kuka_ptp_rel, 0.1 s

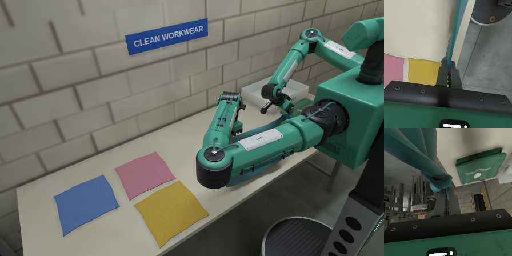R joints 106 2 -112 111 -65 105 -158, 372 -52 312, -12 -68 -72, 99 -16 -1, 4. L joints 96 86 -93 137 93 -92 -37, 366 372 320, -1 0 -100, -100 -2 1, 3. Torso joints 756. Base. Camera -284 970 1025, 69 -43 -58, -56 -83 -5

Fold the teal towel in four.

R: PTP_REL {A1 -0.01, A2 0.34, A3 -0.38, A4 -1.65, A5 -0.10, A6 0.23, A7 -0.94}
R: GRIP(1.6)
L: PTP_REL {A1 -0.26, A2 -1.24, A3 0.05, A4 -1.54, A5 -0.14, A6 0.18, A7 -0.31}
L: GRIP(0.6)
